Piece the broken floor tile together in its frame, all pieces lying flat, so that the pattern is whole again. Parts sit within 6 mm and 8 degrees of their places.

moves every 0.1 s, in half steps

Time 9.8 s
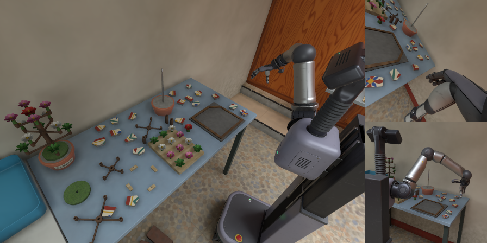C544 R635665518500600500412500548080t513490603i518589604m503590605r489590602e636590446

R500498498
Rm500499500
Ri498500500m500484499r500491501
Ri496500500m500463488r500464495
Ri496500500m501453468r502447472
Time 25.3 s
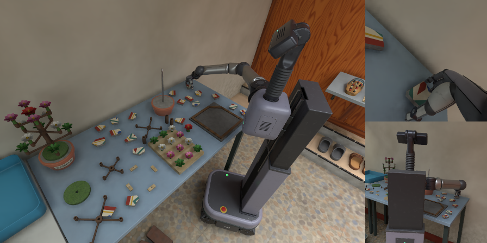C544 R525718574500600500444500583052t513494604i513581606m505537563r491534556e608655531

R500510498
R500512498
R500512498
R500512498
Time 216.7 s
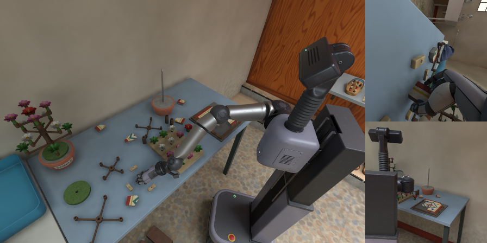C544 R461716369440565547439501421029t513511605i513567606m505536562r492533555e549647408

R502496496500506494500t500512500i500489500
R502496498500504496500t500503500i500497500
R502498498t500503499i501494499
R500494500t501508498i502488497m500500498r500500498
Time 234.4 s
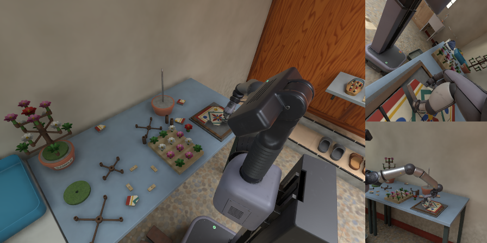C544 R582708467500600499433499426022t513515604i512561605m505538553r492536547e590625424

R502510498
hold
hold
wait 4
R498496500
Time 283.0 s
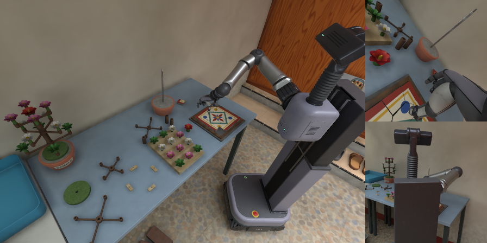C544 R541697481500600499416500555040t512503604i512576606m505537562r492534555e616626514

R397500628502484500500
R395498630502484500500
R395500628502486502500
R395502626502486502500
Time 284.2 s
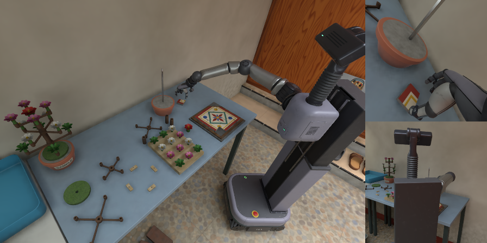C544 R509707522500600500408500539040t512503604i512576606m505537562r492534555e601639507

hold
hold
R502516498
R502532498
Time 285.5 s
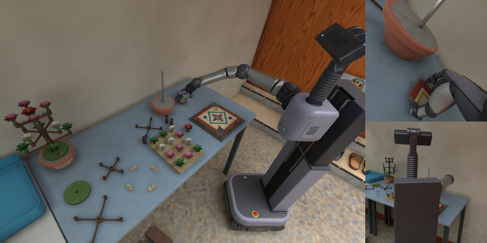C544 R509718522500600500408500539040t512503604i512576606m505537562r492534555e599645505

Rt500510501i500494500
Rt500513501i500490500
Rt500512500i500491499
Rt500496500i500494500
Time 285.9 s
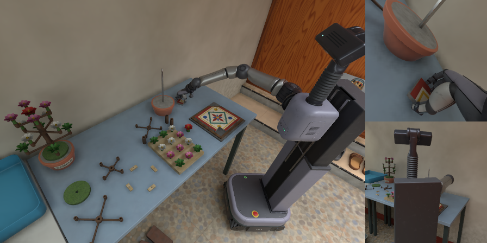C544 R509718522500600500408500539029t512511605i512570605m505537562r492534555e599645505

Rt501500500i501497500
R502494498t501508499i501492499m500500498r500500498
R502476498t501515498i501490499m500500497
R502450496r500500497
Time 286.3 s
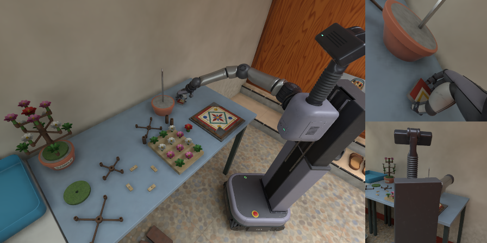C544 R509717522500600500408500539029t513511605i513568605m505537560r492534553e599645505

R507416490500494500500t501516497i501485498m500500497
R519390477500486500500r500500498
R543394452500472500500t500515498m500500497r500500498
R568416424500462500500r500500498e581454556
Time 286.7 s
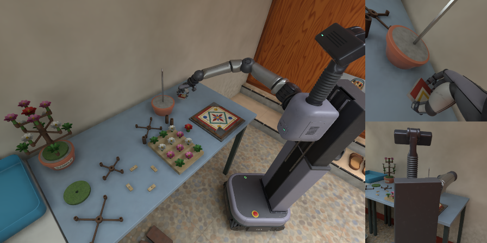C544 R512702518500600500405500531028t513512604i512568605m505537557r492534551e605637509

R587448399500454500500e587472557
R596472387500450500500m500500498r500500498e585492553
R600488380500448500500e579504546
R601494378500448500500e572516540
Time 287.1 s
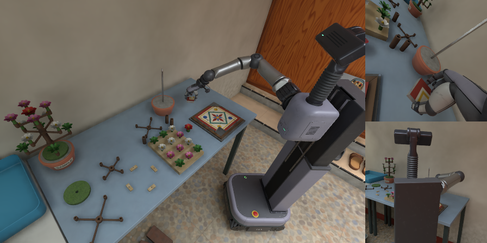C544 R526698501500600500400500505028t512512604i512568605m505537555r492534549e618633517

R601498378500448500500t501515498m500501498r500501499
R601498378500448498500
R601500378500448498500
R601500378498448498500
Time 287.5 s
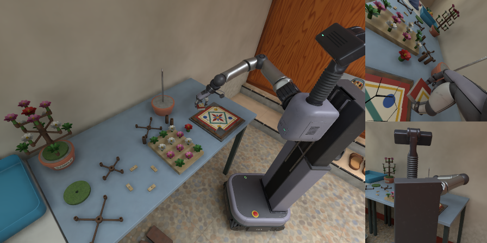C544 R541697482500600501402500478029t512512604i512568605m505538553r492535548e627636522

R601500378498448500500r499501499
R604500380500448500500
R602502380500448500500
R600508382500448498500
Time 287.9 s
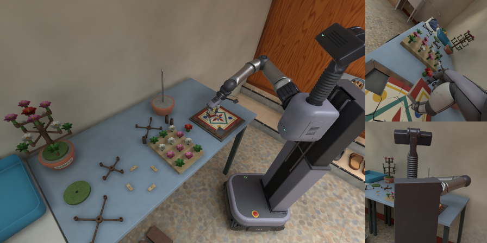C544 R557698464499600501412500452029t512512604i512568605m505538553r491536547e632639524

R592524391500450498500
R581544403500452498500
R556558433500464498500
R532562462498474498500e474506493
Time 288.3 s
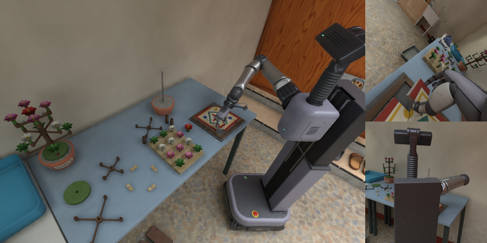C544 R568704450500600501426501432029t512512604i512568605m505538553r491536547e628637522

R513546483
R506528494
hold
hold
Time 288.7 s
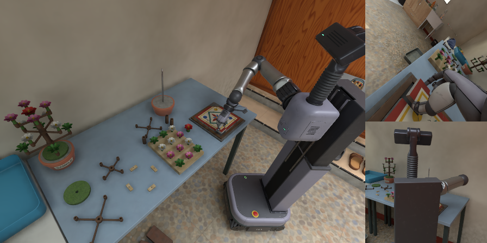C544 R569709448501600500429500429029t512512604i512568605m505538553r491536547e626638522

R500500498
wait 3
R500506496504500504500
R498512494504502506500
R498516494
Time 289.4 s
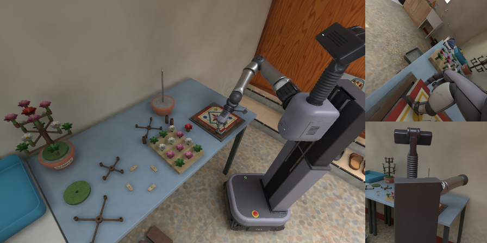C544 R569710448499600501429500430029t512512604i512568605m505538553r491536547e625639522

R500516496
R500512502502500502500
R502508506
hold
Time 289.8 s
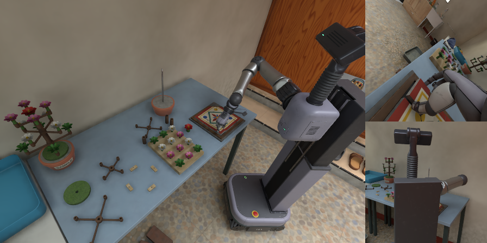C544 R569712449498600502429500430029t512512604i512568605m505538553r491536547e624639521

hold
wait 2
R500500498t501508499i501492499
Rt499500500i500499500
R500500498500502500500t500498500i500501500
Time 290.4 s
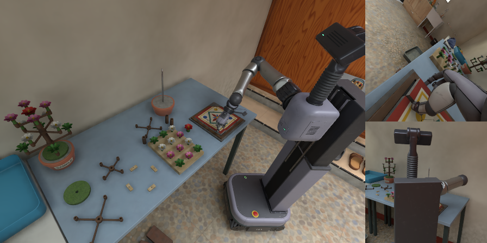C544 R569713449498600502429500430030t512511604i513569605m505538553r491536547e625639522

R500494498t500497500i500503500
R502478498500500500500t500497500i500504500
R502454498t500495500i500504500m500499502r500499502
R502422500m500499506r500499504
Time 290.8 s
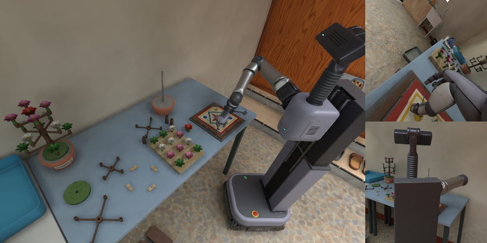C544 R569710449498600502428500430036t512507604i513573605m505538553r491535547e626639522

R500394504m500498506r501498505
R502390528m500500506r501499505
R503402552m500500504r500500504
R504434566r500500503
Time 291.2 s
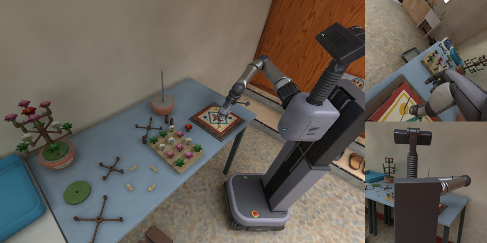C544 R569695453498600502428500430038t512504604i512574605m505536561r492534553e634639524

R504462566
R503486546m500500501
hold
hold
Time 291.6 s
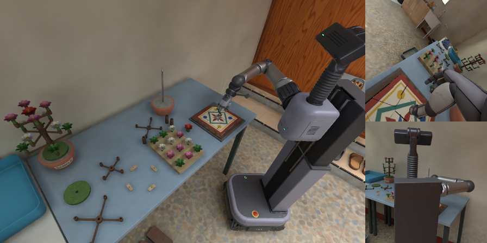C544 R570690461498600502429500430038t512504604i512574605m505536562r492534555e642646526

hold
hold
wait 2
R498498498
hold
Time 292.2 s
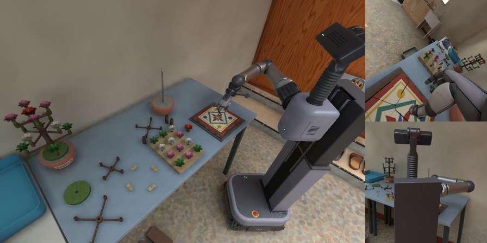C544 R569690461498600502429500430038t512504604i512574605m505536562r492534555e642646526

hold
R498500498
hold
hold
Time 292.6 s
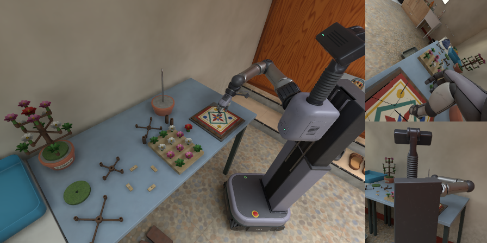C544 R569690461498600502429500430038t512504604i512574605m505536562r492534555e642646526

hold
hold
hold
hold
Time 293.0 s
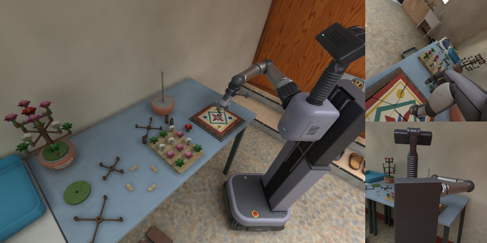C544 R569690461498600502429500430038t512504604i512574605m505536562r492534555e642646526

done
